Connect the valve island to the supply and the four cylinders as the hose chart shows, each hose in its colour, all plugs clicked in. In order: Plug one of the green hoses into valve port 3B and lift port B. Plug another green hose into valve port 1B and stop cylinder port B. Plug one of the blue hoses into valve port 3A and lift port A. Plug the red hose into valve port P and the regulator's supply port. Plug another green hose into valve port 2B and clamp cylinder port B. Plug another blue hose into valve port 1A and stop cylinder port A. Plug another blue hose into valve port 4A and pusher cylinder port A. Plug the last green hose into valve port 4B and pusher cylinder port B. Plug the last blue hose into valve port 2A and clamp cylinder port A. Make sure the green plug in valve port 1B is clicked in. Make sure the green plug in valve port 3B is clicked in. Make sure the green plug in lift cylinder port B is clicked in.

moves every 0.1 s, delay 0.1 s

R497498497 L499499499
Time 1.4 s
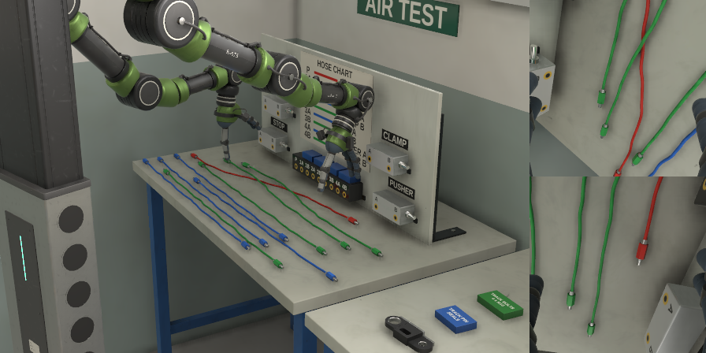C521 R550701763500600500570500572126t500425646i512574647m488574647e505614718 L479701852533588534439548437126t500575645i512426647m488426647e411641781

hold
hold
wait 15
R498499496t500501500i500499500m500499500 L498499498t500499500i500501500m500501500
R503506491502500498500t500509500i500491500m500491500 L495500496t500491500i500509500m500509500
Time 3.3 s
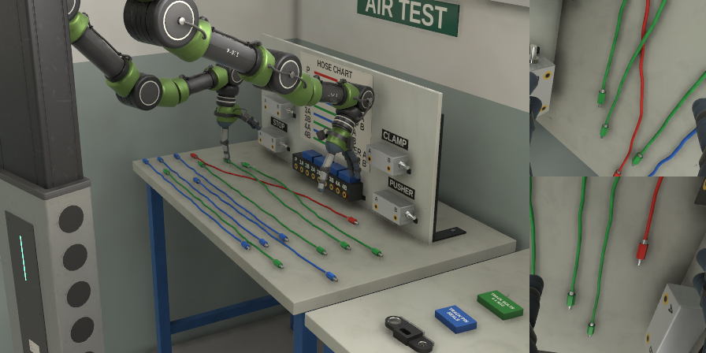C521 R550701763500600500570500572126t500425646i512574647m488574647e506613718 L479701852533588534439548437126t500575645i512426647m488426647e411641781

R510514483504500496500t500512500i500488500m500488500 L489502492500499500500t500488500i500512500m500512500
R518522469506500493500t500511500i500489500m500489500 L480505485500498500500t500489500i500511500m500511500
R524524458507500492500t500510499i500490499m500490499 L471506478500497500500t500489500i500511500m500511500
R525524449506500492500t500511500i500489500m500489500 L463508472500496501500t500489500i500511500m500511500
R525521445505500492500t500511500i500489500m500489500 L459509469501496501500t500489500i500511500m500511500
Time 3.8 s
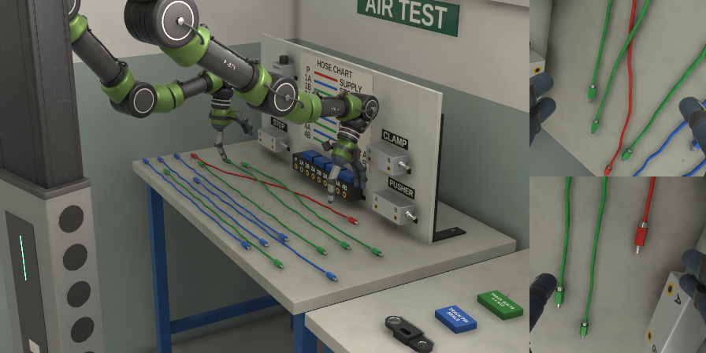C521 R558709753507600507569490571101t500440646i512558647m488558647e501632705 L472703847532588535440548435102t500560646i512441647m488441647e403649774

R521518442504500492500t500512500i500488500m500488500 L457510468501495501500t500489500i500511500m500511500
R518515440503500492500t500511498i500489497m500489497 L457511468501494501500t500489498i500511497m500511497
R514512437502500492500t500511494i500489493m500489493 L457511468501494500500t500489494i500511493m500511493
R510509436501501492500t500512488i500488487m500488487 L456511468502494500500t500488489i500512488m500512488
R505506435501501493500t500512485i500488486m500488486 L456512468502494500500t500487485i500512486m500512486
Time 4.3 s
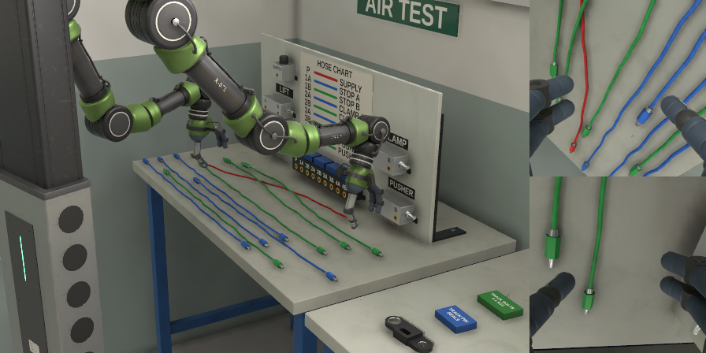C521 R567717725519597512567478570062t500460640i512538640m488538640e494647687 L452708832529587539446548431062t500541641i512461641m488461641e387660758

R501503435500501493500t500511489i500489490m500489490 L457512469501494500500t500489489i500511490m500511490
R497500435499501493500t500511494i500490495m500490495 L458513470500495501500t500489494i500511495m500511495
R493498436499501494500t500510498i500490499m500490499 L461514472499496502500t500490498i500510499m500510499
R490497440498501495500t500506500i500495500m500495500 L467514476498497502500t500494499i500506499m500506499
R489496446498501495500t500505500i500495500m500495500 L475512482498497502500t500494500i500505500m500505500
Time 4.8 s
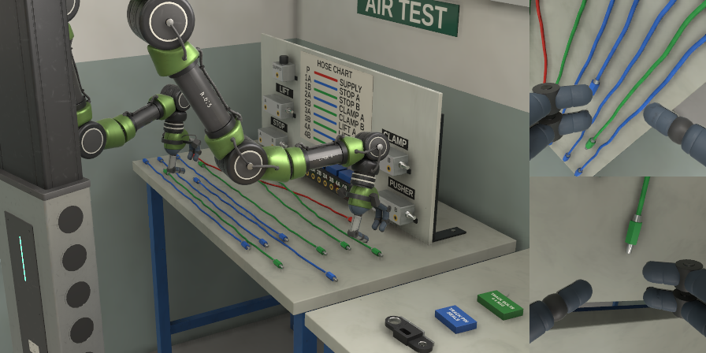C521 R567717699528595512566472570032t500475630i512524631m488524631e482657672 L436713820525588541450548428033t500526630i512476631m488476631e374665744

R490496459498501496500t500502499i500498499m500498499 L483509488t500497499i500502499m500502499
R492496472498501497500t500507497i500495498m500495498 L489506493t500493497i500505498m500505498
R495497485t500503499i500498499m500498499 Lt500497498i500502499m500502499
Rt500506498i500496499m500496499 Lt500494498i500504499m500504499
Rt500500501i500500501m500500501 L499500499t500502502i500500501m500500501
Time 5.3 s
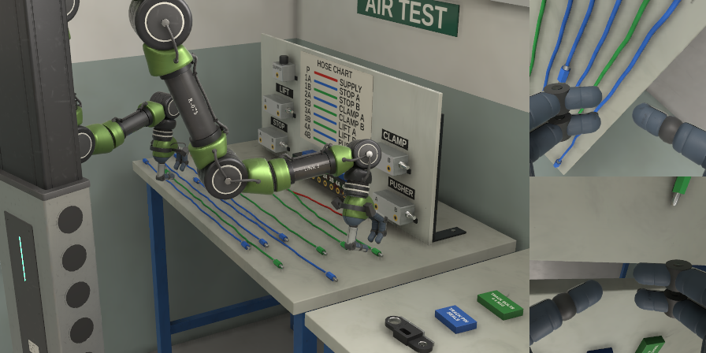C521 R564716685532594510565470570022t500481628i512519629m488519629e475660667 L430716816523589541451546426021t500519628i512481629m488481629e371665740

Rt500498501
Rt500497502 L499500499
hold
hold
R498499499
L498499500
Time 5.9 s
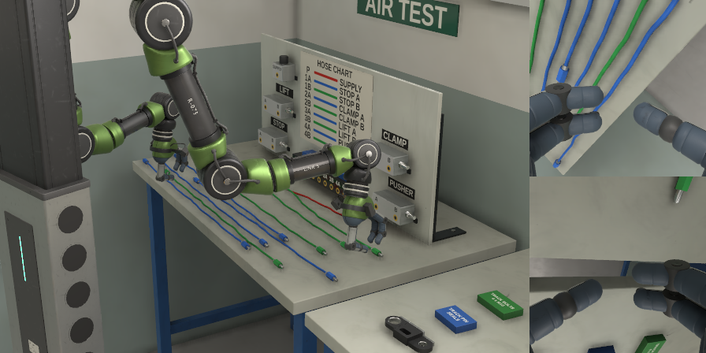C521 R564716685532594509566471570023t500479629i512519630m488519630e475660667 L430717815523589541451546426023t500521630i512481630m488481630e370665740

R498499499
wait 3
R499497500 L499497499
R499491500e501491501 L499491499e501492501
R499484500e501484501 L499484499e501484501
R499480500e501479500 L499481500e501479501
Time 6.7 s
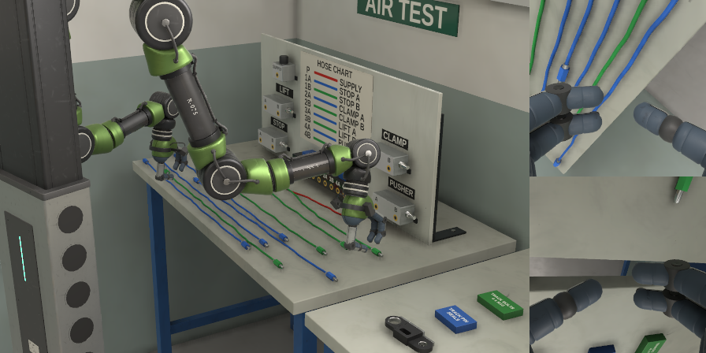C521 R564714685532594509566471570023t500479629i512519630m488519630e475658667 L430715815522589541451546426023t500521630i512481630m488481630e370663740

R499484499e501483500 L499485500e501484501
hold
hold
R499499500
hold
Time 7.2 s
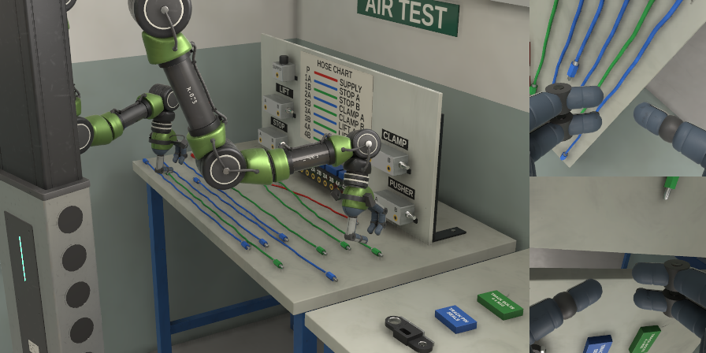C521 R564710685532594509566471570023t500479629i512519630m488519630e475654667 L430710815523589541451546426023t500521630i512481630m488481630e370659740

hold
hold
B501501499
B506506496
B514513490
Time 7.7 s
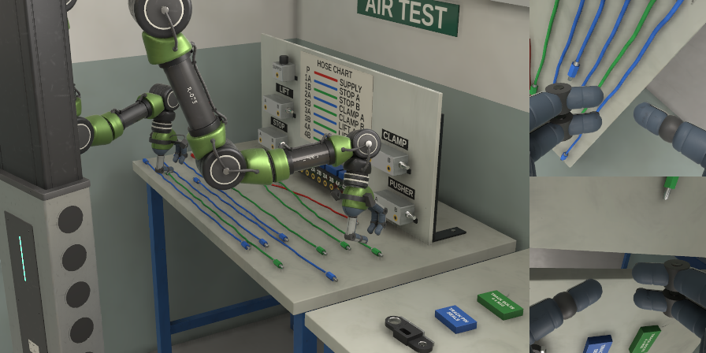C521 R564710685532594510566470569023t500479629i512519630m488519630e474654668 L431710817523588541450547427023t500521630i512481630m488481630e371659741

B523521485
B531527480
B537533476
B542537472
B546541470
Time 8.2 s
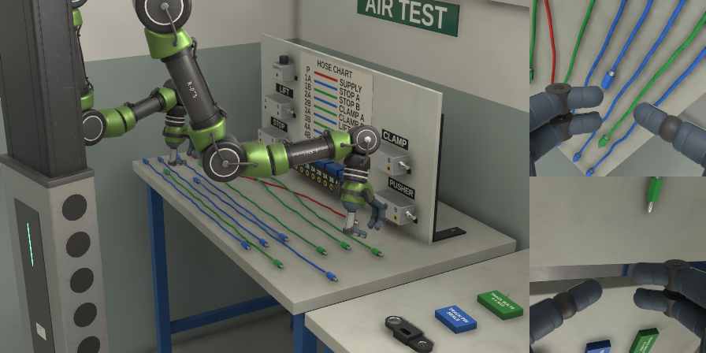C521 R565710695533594507571471564023t500479629i512519630m488519630e474654685 L442710836526589539445546431023t500521630i512481630m488481630e377659766

B549543468
B550544467
B550544466
B549543467
B547541469
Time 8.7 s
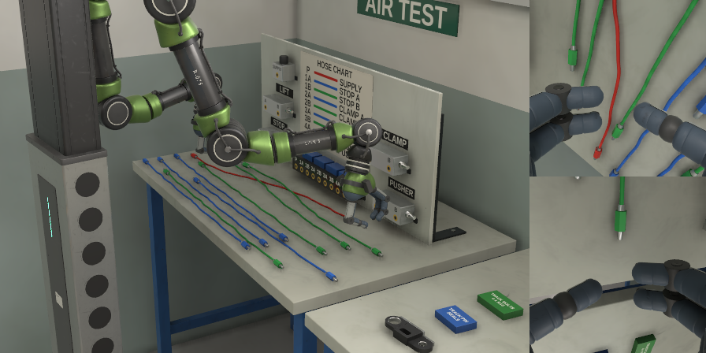C521 R568710709533594503579471555023t500479629i512519630m488519630e477654710 L464710864530589535437546438023t500521630i512481630m488481630e390659803

B542538472
B537533476
B531528480
B524521484
B515514489
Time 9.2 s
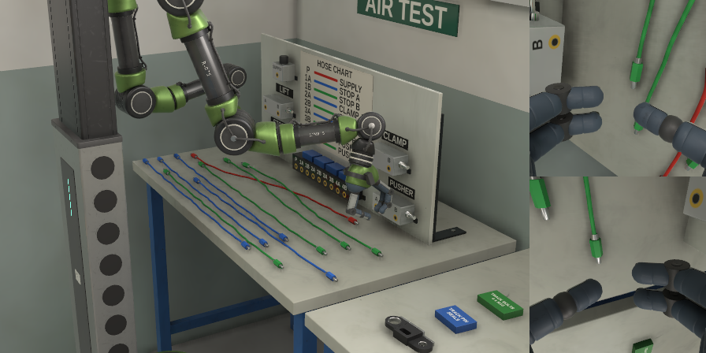C521 R571710720533594499583471547023t500479629i512519630m488519630e480654728 L482710884533589532431546444023t500521630i512481630m488481630e402659827

B507507495
hold
hold
hold
hold
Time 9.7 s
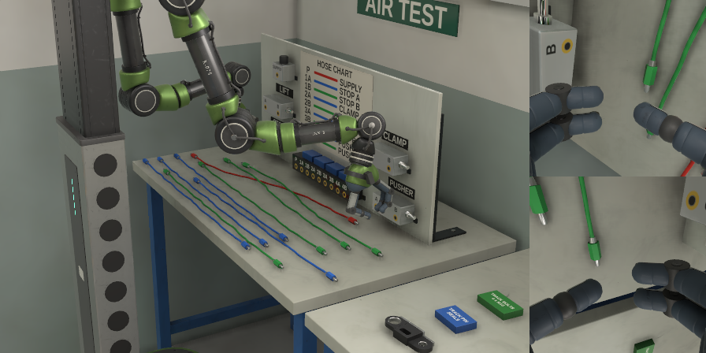C521 R571710719534594500583471547023t500479629i512519630m488519630e481654729 L482710884534588532431546444023t500521630i512481630m488481630e403659830

hold
hold
hold
hold
hold
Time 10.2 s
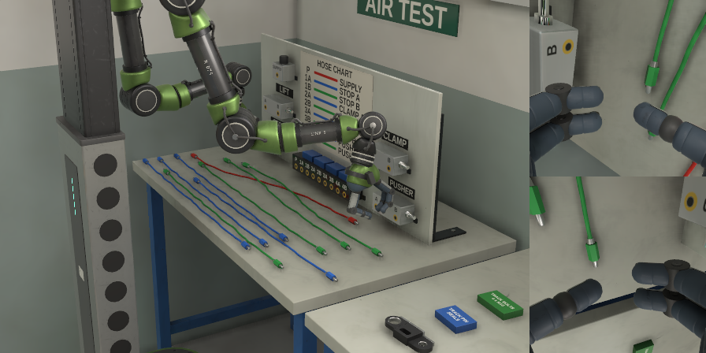C521 R571710720533594500583471547023t500479629i512519630m488519630e481654729 L482710884534589532431546444023t500521630i512481630m488481630e403659830

hold
hold
hold
R499508499500500502500 L500510500497500504500
R499516497500500504500 L500521499495500508500
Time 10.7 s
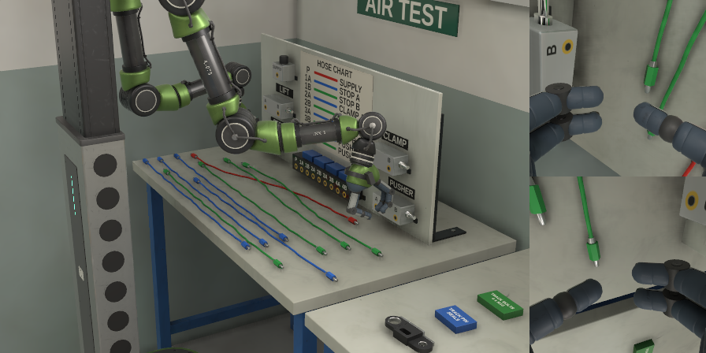C521 R571710719533594500583471547023t500479629i512519630m488519630e481654729 L482711884533589531431545444023t500521630i512481630m488481630e404659830

R499522495500500505500 L501530499493500511500
R500524495500500506500 L501532499493500511500
R501532493500500508500 L501532499493500511500
R501539492500500510500 L501532499493500511500
R500539493500500509500 L501530499493500512500
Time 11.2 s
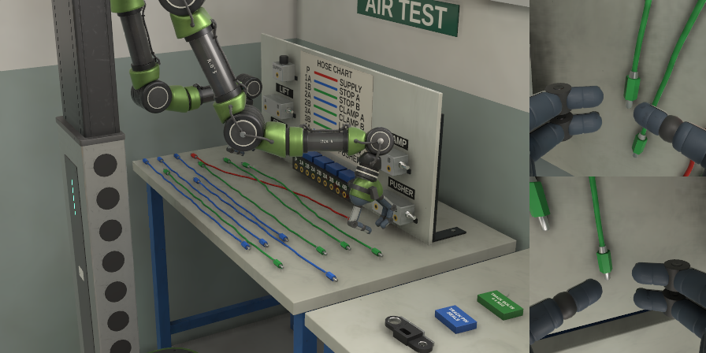C521 R571723717523597500586480547023t500479630i512519630m488519630e489651728 L483725884517596522425527440023t500521630i512481630m488481630e414657836

R499533496500500507500 L501528500493500512500
R499525498 L500523500495500509500
R499518499500500502500 L499518500497500505500
R498512500 L498513500
R498507500 L498509500
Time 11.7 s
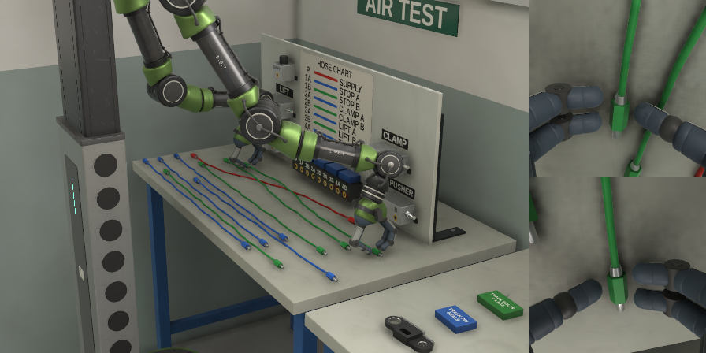C521 R572735716516599500587486547023t500480629i512519630m488519630e497647728 L483735883505599515422514439022t500520629i512481630m488481630e422655842

R498505500
hold
Rt500497502 L500504501
Lt500503502
Rt500496503 Lt500503503
